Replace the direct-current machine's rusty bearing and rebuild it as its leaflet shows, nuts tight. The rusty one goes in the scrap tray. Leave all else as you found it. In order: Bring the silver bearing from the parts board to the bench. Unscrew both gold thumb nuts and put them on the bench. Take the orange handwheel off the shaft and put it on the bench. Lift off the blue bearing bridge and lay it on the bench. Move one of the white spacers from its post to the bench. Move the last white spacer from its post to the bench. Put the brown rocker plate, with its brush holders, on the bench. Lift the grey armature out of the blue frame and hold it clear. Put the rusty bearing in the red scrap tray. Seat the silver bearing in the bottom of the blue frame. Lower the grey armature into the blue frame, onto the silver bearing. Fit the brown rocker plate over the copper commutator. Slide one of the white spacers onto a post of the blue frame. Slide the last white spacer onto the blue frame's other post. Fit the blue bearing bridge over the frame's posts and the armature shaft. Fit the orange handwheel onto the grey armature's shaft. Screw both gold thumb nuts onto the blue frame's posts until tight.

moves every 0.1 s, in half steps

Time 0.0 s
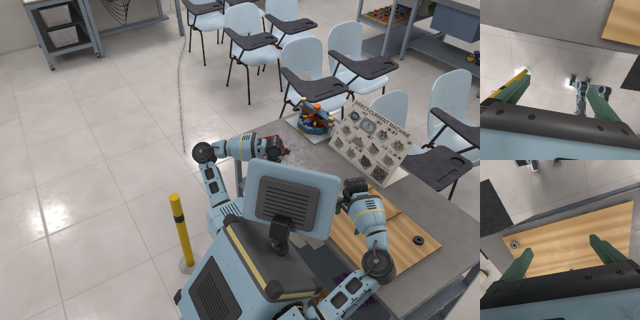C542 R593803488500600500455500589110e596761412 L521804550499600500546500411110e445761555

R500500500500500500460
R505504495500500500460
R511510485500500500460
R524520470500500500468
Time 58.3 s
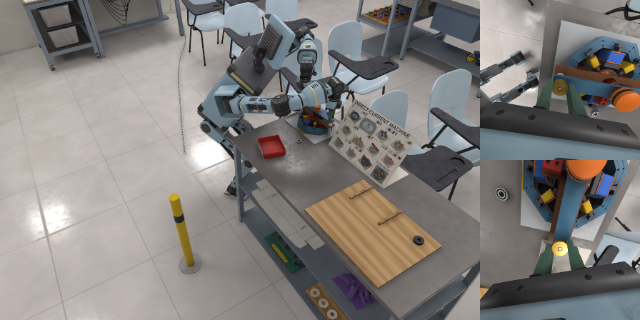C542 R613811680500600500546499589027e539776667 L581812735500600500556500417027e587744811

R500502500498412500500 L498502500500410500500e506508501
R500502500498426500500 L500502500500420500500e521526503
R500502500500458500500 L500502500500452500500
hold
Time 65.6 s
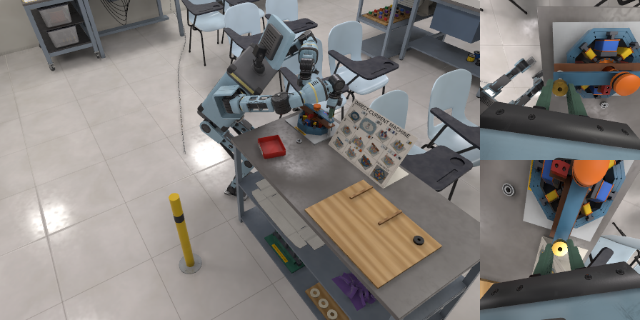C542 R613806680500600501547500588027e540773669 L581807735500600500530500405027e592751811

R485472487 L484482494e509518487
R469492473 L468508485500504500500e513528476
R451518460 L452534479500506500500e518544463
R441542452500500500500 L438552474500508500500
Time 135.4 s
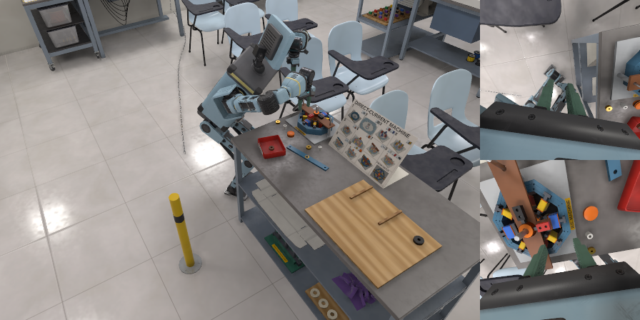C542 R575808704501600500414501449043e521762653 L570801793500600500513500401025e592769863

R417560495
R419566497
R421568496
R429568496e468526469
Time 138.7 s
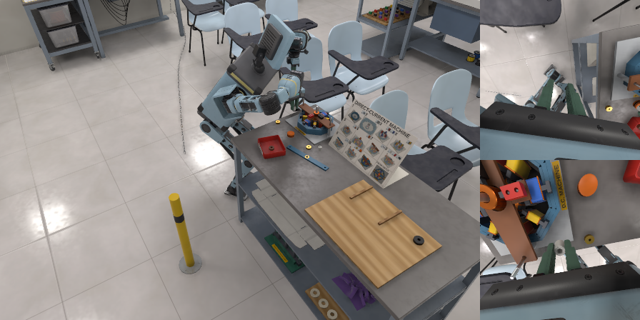C542 R565817718499600500414499449019e524762656 L570801793500600500513500401025e592768863

R556430554
R554438553
R549450548
R535474535
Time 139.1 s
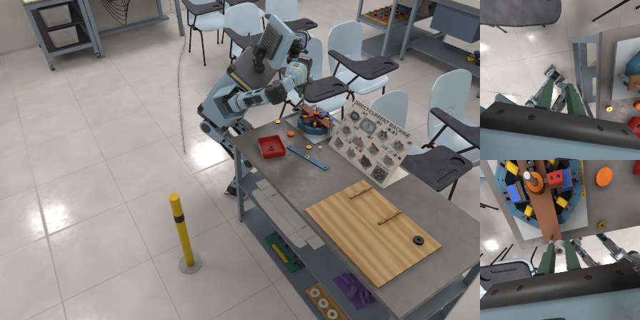C542 R577802730499600500414499449019e532756671 L570801793500600500513500401025e592768863

R522498522
R510516508
R502524501
R500518500
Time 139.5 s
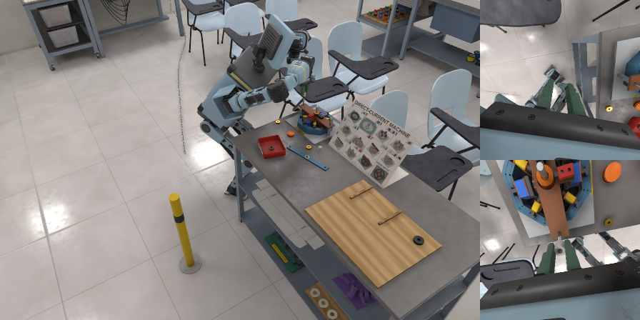C542 R581803734500600500414500449019e535757673 L570801793500600500513500401025e592768863

hold
hold
hold
R500508500
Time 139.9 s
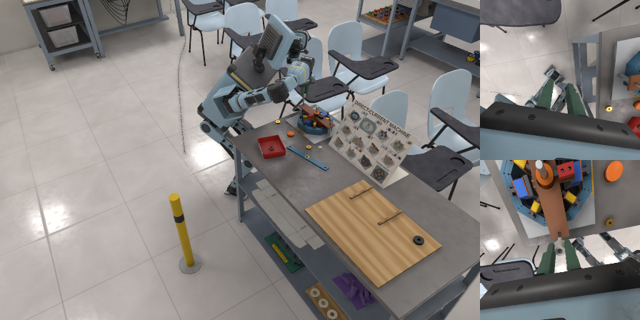C542 R581804734500600500414500449019e535758673 L570801793500600500513500401025e592768863

R500520500
R500530500
R500534500
R500530500
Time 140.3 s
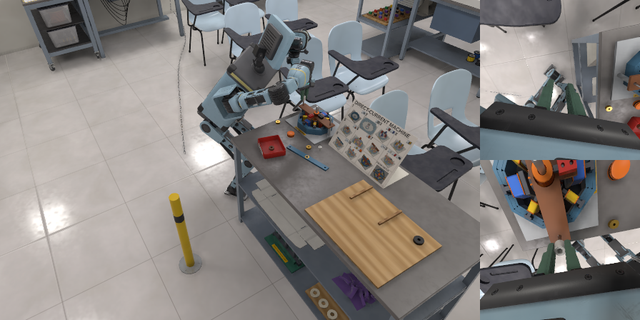C542 R581811734500600500414500449019e536760672 L570801793500600500513500401025e592768863

R500520500
R500510500
hold
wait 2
R500508500
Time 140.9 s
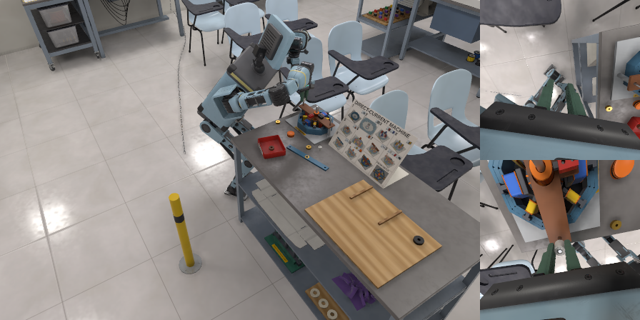C542 R581813734500600500414500449019e536762672 L570801793500600500513500401025e592768863

R500518500
R500528500
R500530500e501506498
R500526500
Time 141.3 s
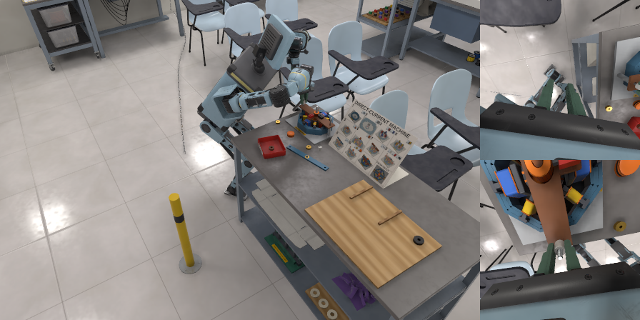C542 R581817734500600500414500449019e537763671 L570801793500600500513500401025e592768863

R500518500
hold
hold
R500502500500500500512
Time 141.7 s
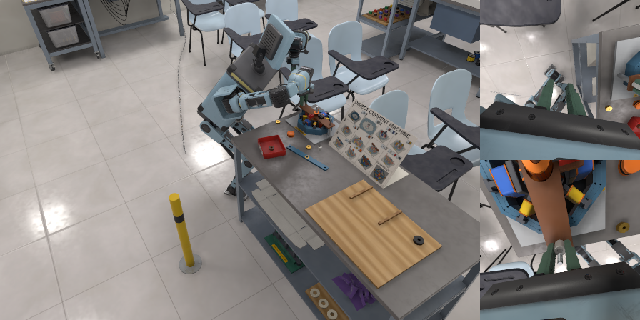C542 R581820734500600500414500449019e537764671 L570801793500600500513500401025e592768863

hold
hold
hold
R500498500
R500486500
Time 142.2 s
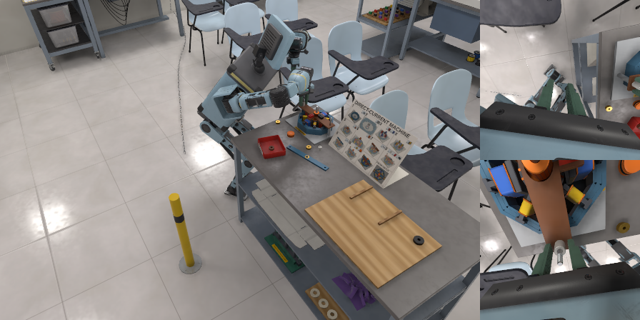C542 R581821734500600500414500449031e537764671 L570801793500600500513500401025e592768863

R500472500
R500456500
R501444498
R502442493
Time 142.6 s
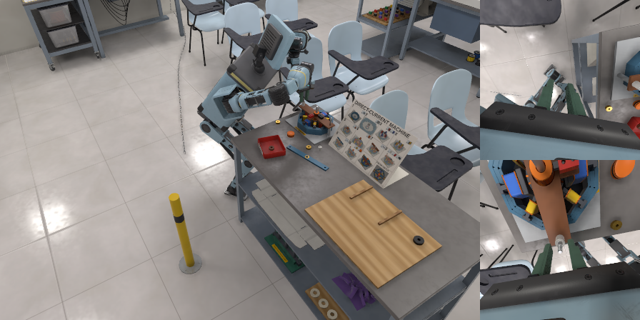C542 R581811734500600500414500449031e536760672 L570801793500600500513500401025e592768863

R502450481500500500505
R507466453
R513484425
R517496408
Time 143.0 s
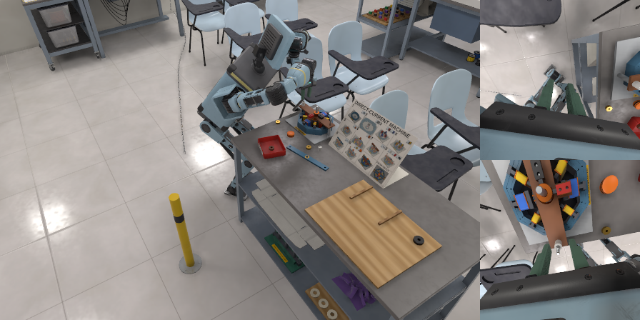C542 R582804727500600500414500448036e532759667 L570801793500600500513500401025e592768863

R517502399
R518512397
R516522397
R515532402
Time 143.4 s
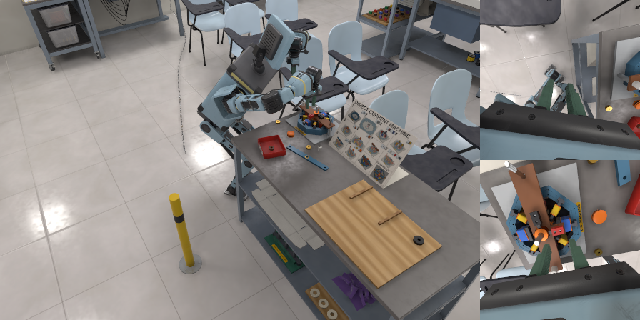C542 R586806701500600500414500449036e526764656 L570801793500600500513500401025e592768863

R516542404e477526462
R517544408
R516544406
R516546406
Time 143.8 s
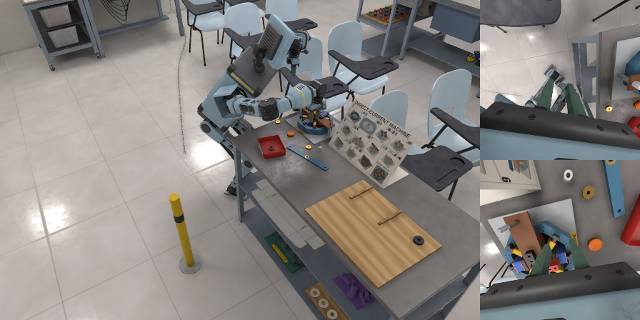C542 R590815680500600500414500449036e521770648 L570801793500600500513500401025e592768863

R516546406
R516544406
R517544408
R513544419
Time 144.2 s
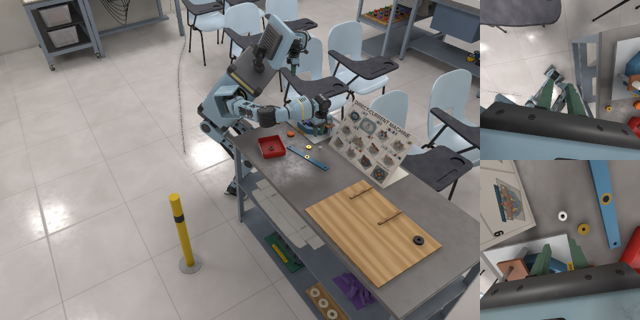C542 R593824662500600500414500449036e519777644 L570801793500600500513500401025e592768863

R511540436
R508534463
R503528487
R501516498
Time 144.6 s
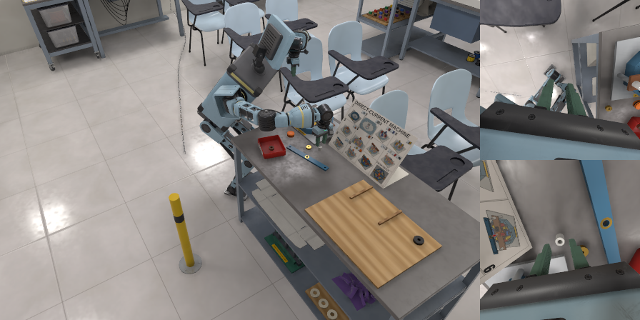C542 R595833650500600500414500449036e519782643 L570801793500600500513500401025e592768863

hold
hold
hold
R499506502
R499514502
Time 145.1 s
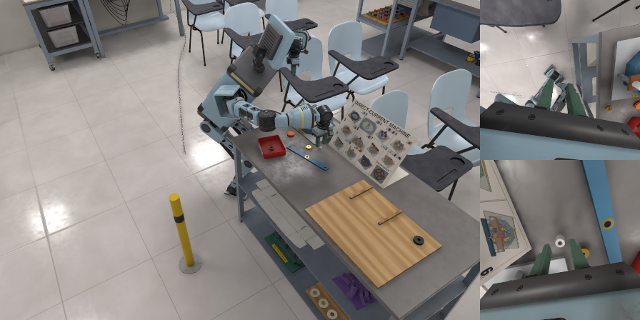C542 R595835650500600500414500449036e518782643 L570801793500600500513500401025e592768863

R500526500
R500532500
R500528500e498504499
R500520500
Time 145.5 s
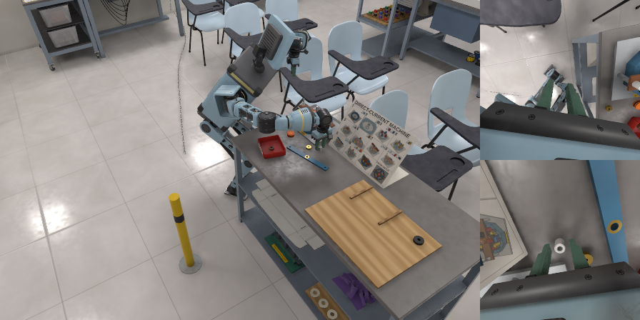C542 R595841650500600500414499449036e518784642 L570801793500600500513500401025e592768863

R500508502
hold
hold
R500500500500500500473
hold
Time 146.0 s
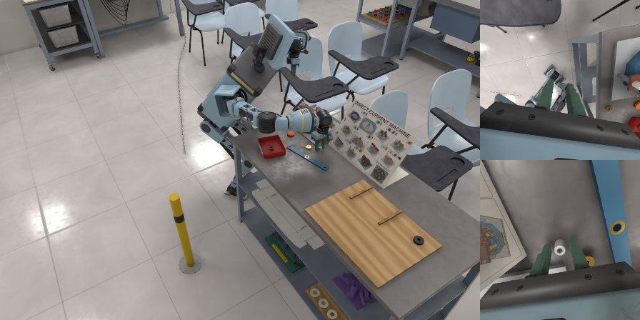C542 R595842650500600500414500449035e518785642 L570801793500600500513500401025e592768863

hold
hold
R500498500
R500488500
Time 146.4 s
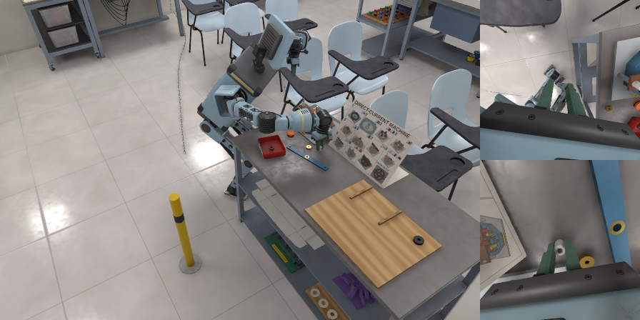C542 R595842650500600500414500449019e518784642 L570801793500600500513500401025e592768863

R503474503
R511454518
R518436533
R525424543
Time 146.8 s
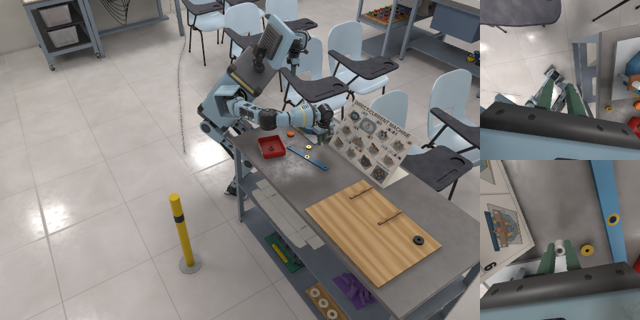C542 R597832654500600500414500449019e521780645 L570801793500600500513500401025e592768863

R531422550
R533422554
R532420556
R532424556
